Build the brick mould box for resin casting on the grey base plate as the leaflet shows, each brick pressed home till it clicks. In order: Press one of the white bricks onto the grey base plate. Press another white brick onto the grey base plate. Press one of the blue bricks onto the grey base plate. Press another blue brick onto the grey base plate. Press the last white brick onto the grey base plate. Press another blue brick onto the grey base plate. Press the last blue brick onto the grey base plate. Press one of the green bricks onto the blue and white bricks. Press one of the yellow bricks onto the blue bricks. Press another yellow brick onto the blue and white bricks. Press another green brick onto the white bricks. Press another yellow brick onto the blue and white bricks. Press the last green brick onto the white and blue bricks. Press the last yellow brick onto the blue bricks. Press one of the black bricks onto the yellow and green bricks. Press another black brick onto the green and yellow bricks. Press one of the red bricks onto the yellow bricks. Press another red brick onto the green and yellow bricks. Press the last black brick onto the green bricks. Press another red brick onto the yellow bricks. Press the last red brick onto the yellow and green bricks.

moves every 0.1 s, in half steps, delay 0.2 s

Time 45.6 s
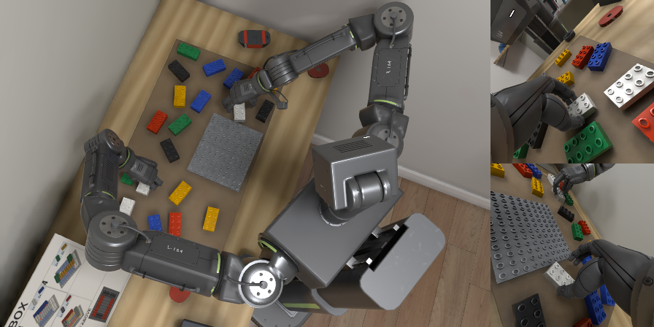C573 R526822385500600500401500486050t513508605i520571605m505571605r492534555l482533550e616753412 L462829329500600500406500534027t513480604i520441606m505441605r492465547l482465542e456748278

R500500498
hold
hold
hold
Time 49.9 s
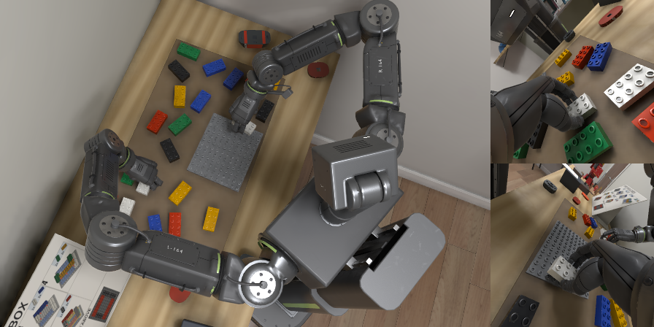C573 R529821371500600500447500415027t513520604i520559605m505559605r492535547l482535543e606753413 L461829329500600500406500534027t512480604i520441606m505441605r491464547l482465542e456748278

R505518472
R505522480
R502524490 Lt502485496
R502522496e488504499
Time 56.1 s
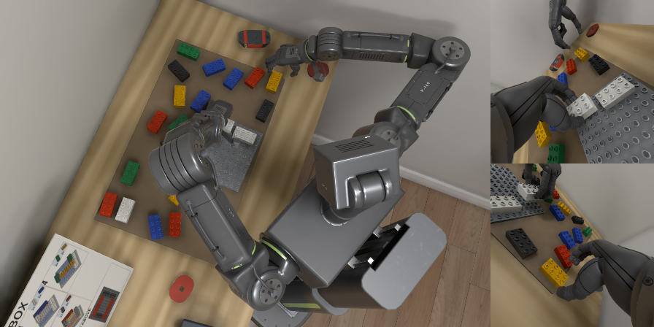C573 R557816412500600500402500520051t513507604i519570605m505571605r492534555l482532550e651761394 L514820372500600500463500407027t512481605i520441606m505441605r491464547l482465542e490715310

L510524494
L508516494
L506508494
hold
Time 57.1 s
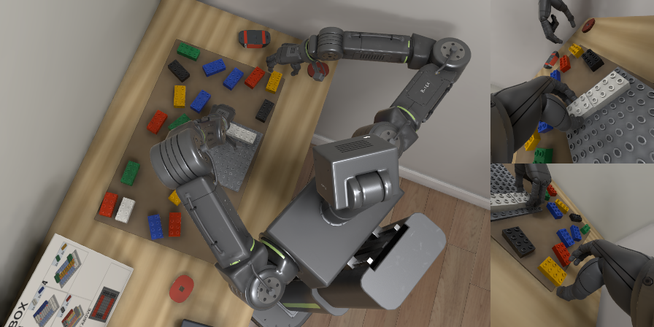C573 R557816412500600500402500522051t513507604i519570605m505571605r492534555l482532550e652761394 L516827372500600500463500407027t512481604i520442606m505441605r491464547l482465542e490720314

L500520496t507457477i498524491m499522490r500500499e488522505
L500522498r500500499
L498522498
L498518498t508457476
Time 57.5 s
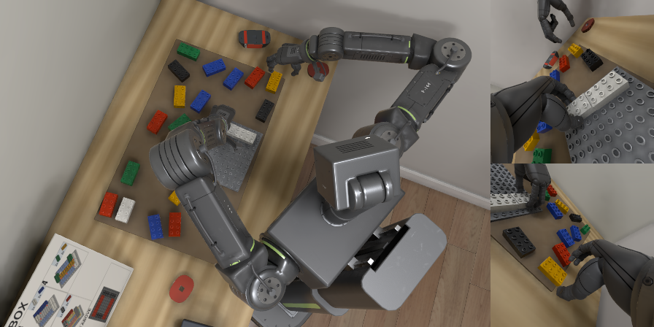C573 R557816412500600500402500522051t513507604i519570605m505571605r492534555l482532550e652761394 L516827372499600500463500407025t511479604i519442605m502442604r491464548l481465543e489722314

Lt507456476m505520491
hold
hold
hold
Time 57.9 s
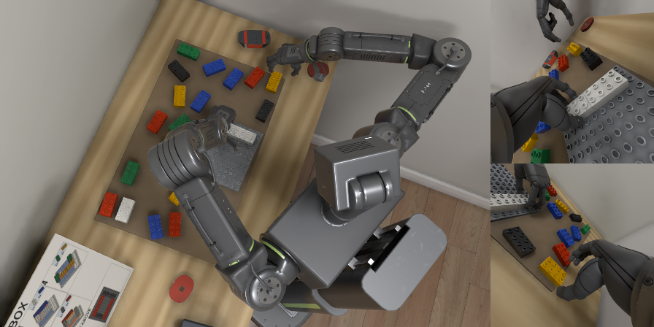C573 R557816412500600500402500522051t513507604i519570605m505571605r492534555l482532550e652761394 L516828372499600500463500407025t511480604i522443605m500442604r491464547l481465543e488723314

hold
L500506496t503475492i496512497m501511497
L502498498t500499500i500501500m500501500
Lt500501500i500499500m500499500
L500498498t500501500i501499500m500499500
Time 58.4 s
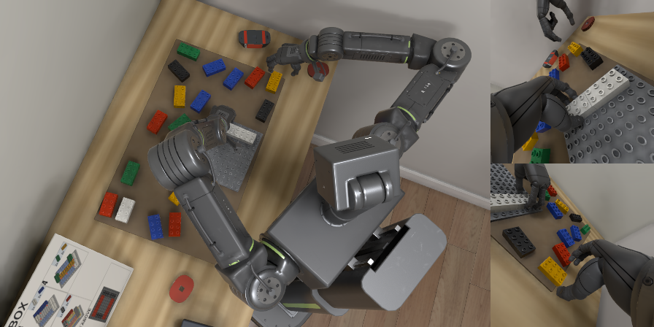C573 R557816412500600500402500522051t513507604i519570605m505571605r492534555l482532550e652761394 L516828372499600500464500407025t512480604i523443605m503442604r491464547l481465543e488723314

L500492496t500501500i501498500m500498500
L500480498t500501500i500497500m500497500
L496462508t501508499i499492499m500491500r500500501l501501502
L493442520t501511500i498489500m501487501r500502505l500501503
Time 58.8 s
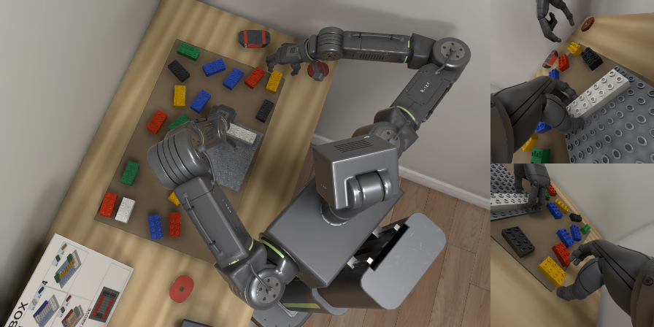C573 R557816412500600500402500522051t513507604i519570605m505571605r492534555l482532550e652761394 L516828372500600500463500407031t512483605i523441605m502440604r491464547l481465543e489722314

L491416528t501508500i498491500m502490501r500501504l501502504
L493396530500498498500i498495500m502496500l500500503
L494386544500494498500m502501500r500501503l500500501e514450467
L493384562500490500500l500500501e511466476
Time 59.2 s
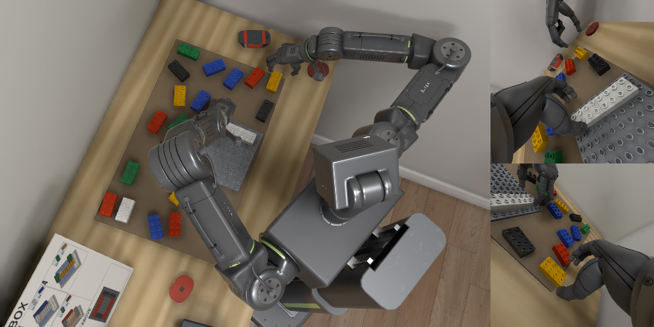C573 R557816412500600500402500522051t513507604i519570605m505571605r492534555l482532550e652761394 L515820375500600500463500407051t513492605i521430605m503428605r491466551l481466546e490717311

L488390584500486500500r500501503l500500501
L483402599500482500500e505510514
L483416613502478500500l500500501e506530534
L482432621502474500500r500500501e512550553
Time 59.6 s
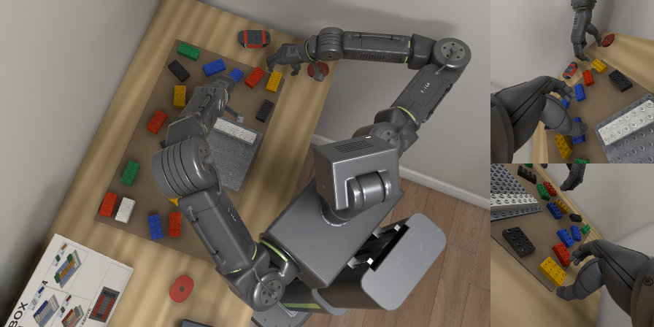C573 R557816412500600500402500522051t513507604i519570605m505571605r492534555l482532550e652761394 L514801384500600500467500405052t513493604i520429605m505429605r491467554l481466548e492710306

L480454631502468500500t500499500e521574569
L480482633502464500500l501500501e534596582
L483528615502458500500e538610582
L486570589502454502500e543614574
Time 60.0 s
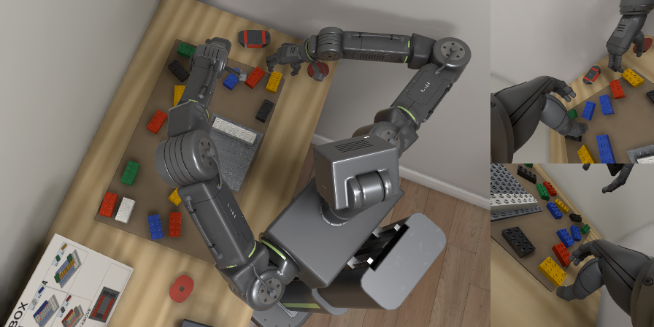C573 R557816412500600500402500522051t513507604i519570605m505571605r492534555l482532550e652761394 L510788405500600499481499402052t513493604i520429605m505429605r491467555l481466549e493717314

L492606550502452502500l500501500e534596554
L495624518504450502500e526576537
L500626496504450502500l500501500e521562525
L503622488504452500500e519564523
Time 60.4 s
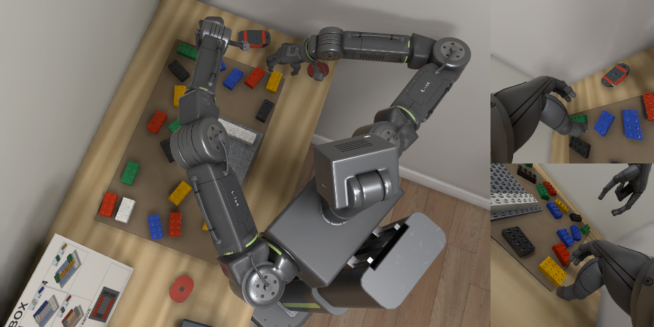C573 R557816412500600500402500522051t513507604i519570605m505571605r492534555l482532550e652761394 L507797421500600498506498400051t513492604i520429605m505429605r491467555l482466550e499735326

L505604488502458500500e519564521
L504584492502464500500e517562517
L504552494500476500500e512548511
Le508528506
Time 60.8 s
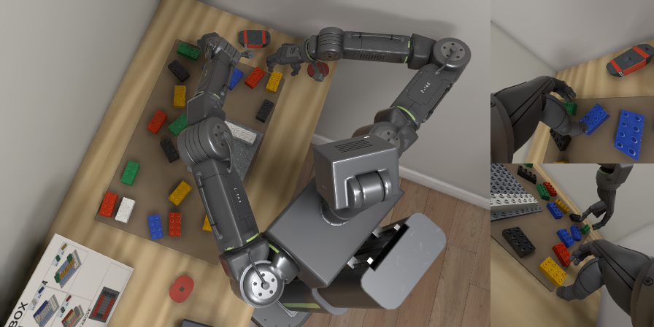C573 R557816412500600500402500522051t513507604i519570605m505571605r492534555l482532550e652761394 L507817421500600500534500406051t513492604i520429605m505429605r491467555l482467550e502745330

hold
hold
hold
hold
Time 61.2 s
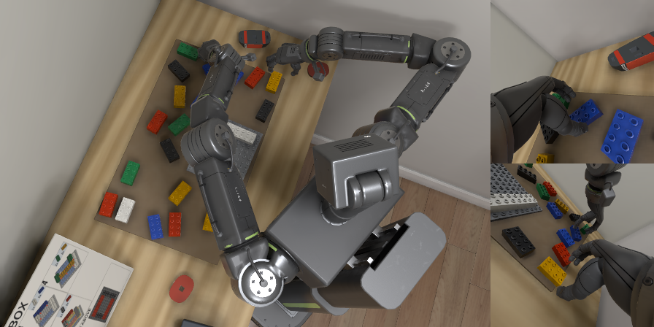C573 R557816412500600500402500522051t513507604i519570605m505571605r492534555l482532550e652761394 L507823421500600500544500410051t513492604i520429605m505429605r491467555l482467550e503750331

hold
L500498496
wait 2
L498516492502502500500t500495500i500506500m500505500
L498532490502504502500e488532499
L500534492t500495500i500506500m500505500e488538497
L500526494t500496500i500505500m500505500
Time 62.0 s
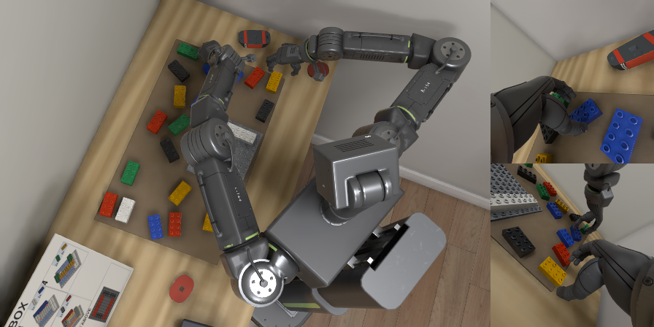C573 R557816412500600500402500522051t513507604i519570605m505571605r492534555l482532550e652761394 L507825421500600500543500410046t513490605i520431605m505432605r491467555l482467550e503750331

Lt500496500i500505500m500505500
L500504496t500496500i500505500m500505500
Lt500496500i500504500m500505500
Lt499496500i500504500m500505500
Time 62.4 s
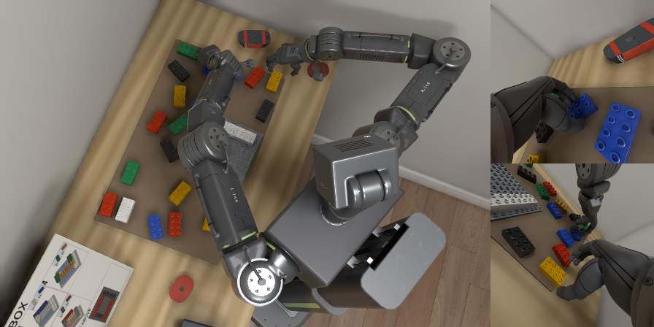C573 R557816412500600500402500522051t513507604i519571605m505571605r492534555l482532550e652761394 L507829420499600500542501409035t513485605i520438605m505438605r491467555l482467550e501755330

Lt499496500i500504500m500505500
Lt500499500i499500500m500501500
Lt501493499i499502500m500503499r500500499
Lt501487497i499504499m500505498r500500498l501499498
Lt501484496i499507498m500507497r500500497
hold
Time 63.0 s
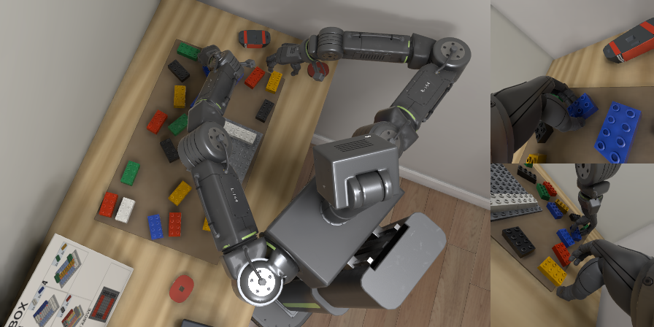C573 R557816412500600500402500522051t513507604i519570605m505571605r492534555l482532550e652761394 L507829420499600500542501409029t513483605i520441605m505442606r491467555l482467550e501755330

Lt501485496i499508498m499509497r500500498l500500498
Lr500500498
L500494496r500500498l500500498
L500486496r500500498
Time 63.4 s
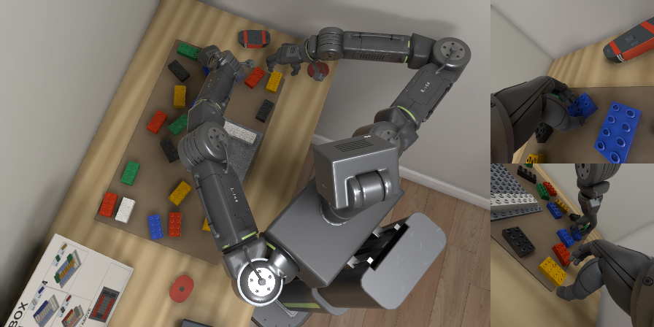C573 R557816412500600500402500522051t513507604i519570605m505571605r492534555l482532550e652761394 L507829420499600500542501409027t513481604i519442605m505442605r492467552l482466547e501755330

L500472496e488498495
L500456498r500500498l500499498e484494493
L503444482500494500500e471482487
L510438458500484500500e461462478
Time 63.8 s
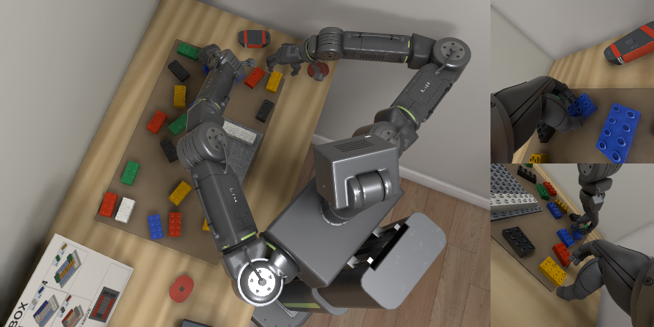C573 R557816412500600500402500522051t513507604i519570605m505571605r492534555l482532550e652761394 L507827420499600500542501409027t513481604i519442605m505442605r492467550l482466545e501754330

L521446427500474498500t500485497r500499499l500499499e445464469
L529464399500466498500e438482465
L536482382500464500500e436506463
L536492376500462500500e440534465
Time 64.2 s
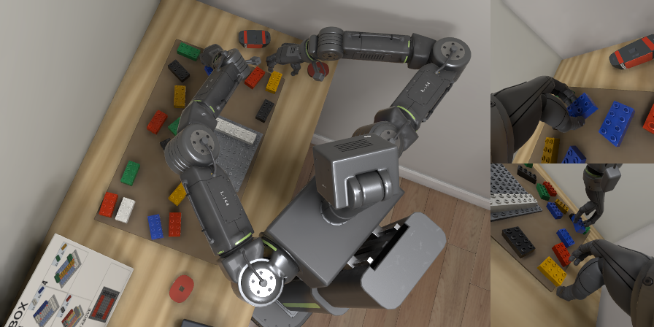C573 R557816412500600500402500522051t513507604i519570605m505571605r492534555l482532550e652761394 L509818413500600500550500414027t513482604i519442605m505442605r492466549l482465543e494749327

L538496374500462500500t500484496r500499499e453534472
L538498374500460500500e479488483
L540498372498460500500e510434496
L538500372498460500500e530400501
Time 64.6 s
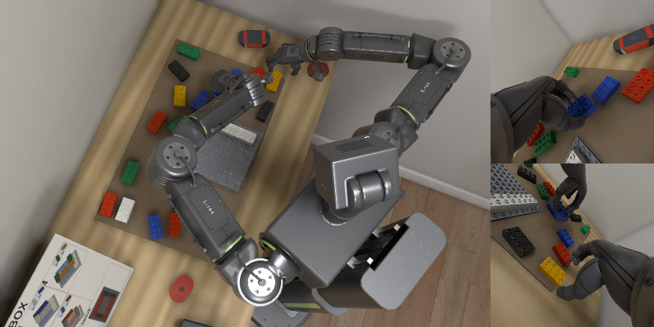C573 R557816412500600500402500522051t513507604i519570605m505571605r492534555l482532550e652761394 L516816393500600501568501427027t512482604i519442605m505442605r492465548l482465543e483751320

L536500370496460500500e546394504
L536502370496460500500e558404507
L532506375496462500500e558422507
L527512389498466500500e554444509
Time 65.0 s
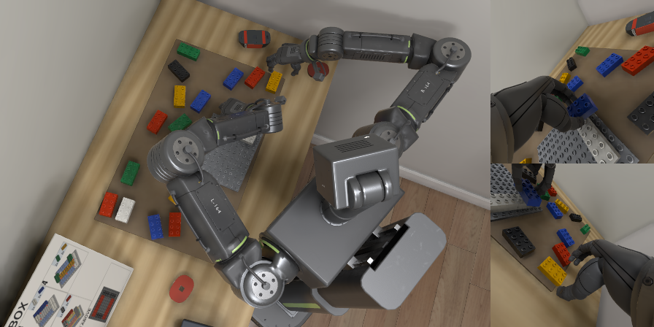C573 R557816412500600500402500522051t513507604i519570605m505571605r492534555l482532550e652761394 L523816372500600502582501443027t512482604i519442605m505442605r492465547l482465543e486739320

L522516409498474500500e544468510
L517518431e533488512
L510524454
L505534476
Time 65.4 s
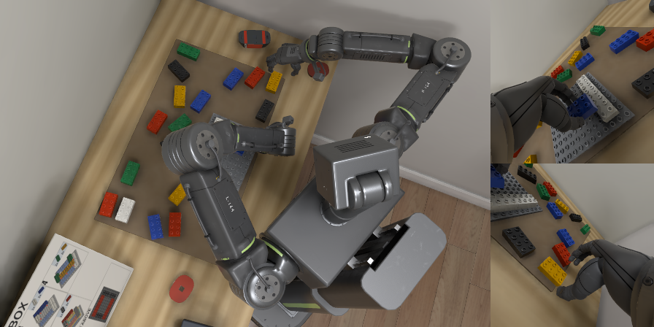C573 R557816412500600500402500522051t513507604i519570605m505571605r492534555l482532550e652761394 L527818355500600502591501459027t512482604i519442605m505442605r492465547l482465543e495728321

L504538490498498500500
L504536500
L504528504
L504520506e502524510
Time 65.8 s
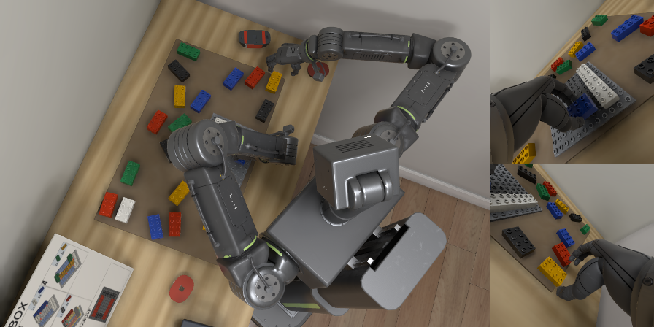C573 R557816412500600500402500522051t513507604i519570605m505571605r492534555l482532550e652761394 L529823351500600500592500461027t512482604i519442605m505442605r492465547l482465543e497729323

L502512504
hold
hold
hold
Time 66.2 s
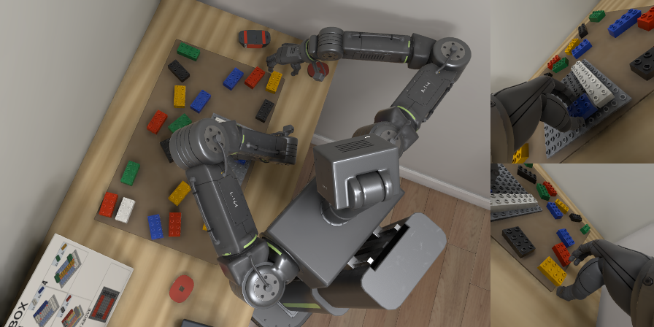C573 R557816412500600500402500522051t513507604i519570605m505571605r492534555l482532550e652761394 L529827352500600500592500461027t512482604i519442605m505442605r492465547l482465543e498733325

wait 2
R472498497500508500500 L500500500
R440498495500518500500 Lt502484496r500499499
R402498495500528500500 L500500502
R376500496500536500500e368456580 L500502502
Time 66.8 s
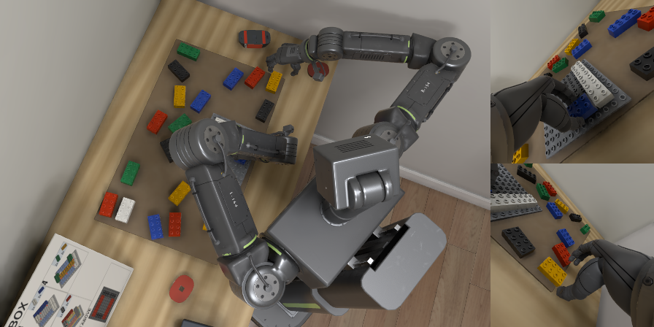C573 R556816412500600500403500523051t513507604i519570605m505571605r492534555l482532550e651760395 L529827353500600500592500461027t512482604i519442605m505442605r492465547l482465543e498734325

R362506496500542500500e346454577 L500504502
R362514494502542502500e337462564
R388530495502538502500 L500504498
R422540494502530504500
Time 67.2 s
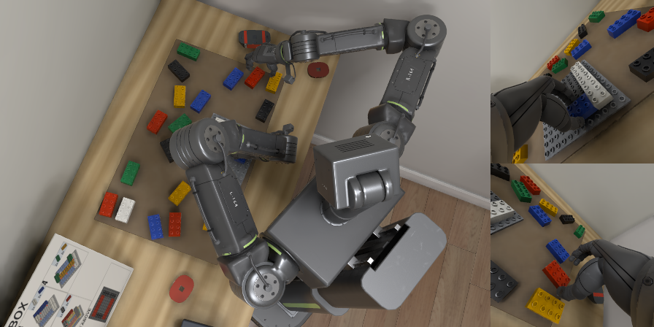C573 R538817412501600499409501541051t513507604i519571605m505571605r492534555l482532550e632754407 L529827353500600500592500461027t512482604i519442605m505442605r492464547l482465543e498734325

R458536496502520502500
R482520497 L502502498
hold
hold
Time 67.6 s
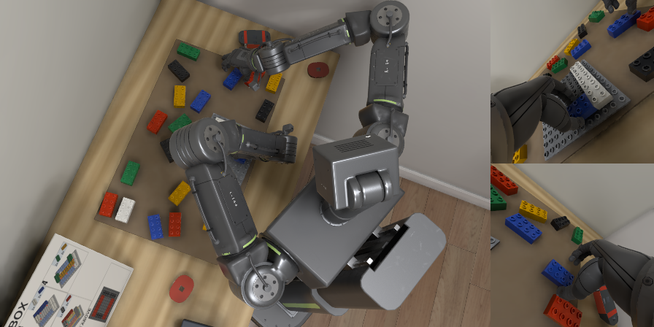C573 R523823411500600499418501557051t513507604i519571605m505571605r492534555l482532550e612753412 L529827353500600500592500461027t512482604i519442605m505443605r492464547l482465543e498734325

hold
L500506498t503480495i500509498m500510497
L500512498t505466487i499516495m500516493r500500501
L500518498t506457478i498522492m500522490
L500522498t506457477
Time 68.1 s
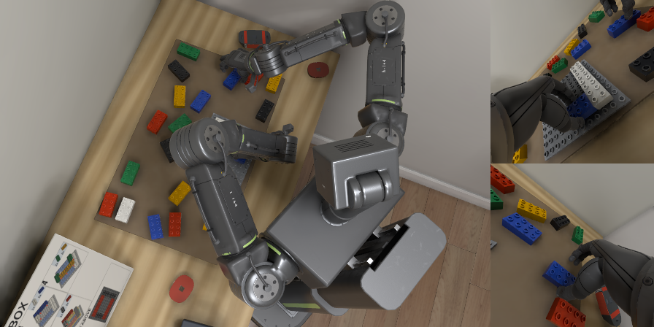C573 R522823411500600500419500558051t513507604i519571605m505571605r492534555l482532550e610753413 L529827353500600500592500461027t512482604i519442605m505443605r492464547l482465543e498734325

L500522500t506457477m498522490r499500500
L502520500
hold
hold
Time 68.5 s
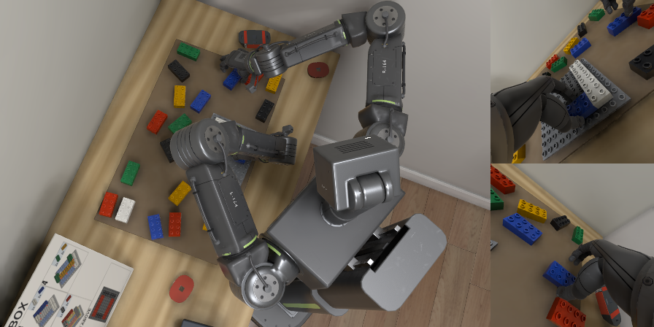C573 R522823411500600500419500558051t513507604i519571605m505571605r492534555l482532550e610753413 L529828353500600501592500461025t513480604i520443605m508443605r492464548l482465543e498735326

hold
R498516498t500504500i500496500m500497500 L500506496t505466486i498517494m503518492
R498532498t500507500i500494500m500495500 L500498496t501487497i499506498m502506498
R498536498m500495500 L500496496t500501500i500499500m499500500
